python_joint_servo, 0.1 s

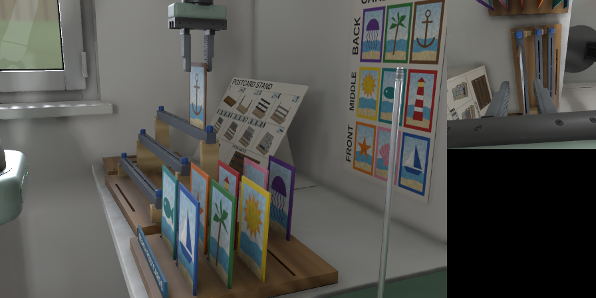R joints 14 13 3 97 -2 71 76, 500 -99 319, -2 -1 -100, -100 -5 2, 35. Torso joints 461. Base. Camera 226 -974 348, 35 91 -22, 93 -35 0
arm.servo_j([0.248, 0.230, 0.050, 1.695, -0.028, 1.231, 1.332])
arm.gripper.move(0.035)
torso.move(0.461)
base.move(0.000, 0.000, 0.000)

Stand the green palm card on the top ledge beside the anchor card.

arm.servo_j([0.248, 0.225, 0.050, 1.677, -0.026, 1.255, 1.330])
